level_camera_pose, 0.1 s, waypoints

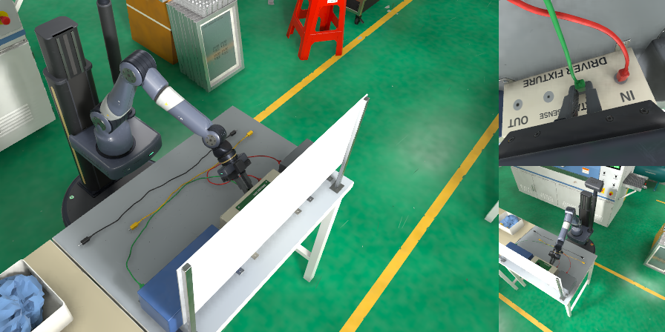R 75 1279 978, 56 67 -49, 65 1 76, 15. Base. Camera 1345, 5 76 65, 100 -6 0
R519820494556567451565501576015 B500500500

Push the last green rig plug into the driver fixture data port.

R519820495557567452564501577031
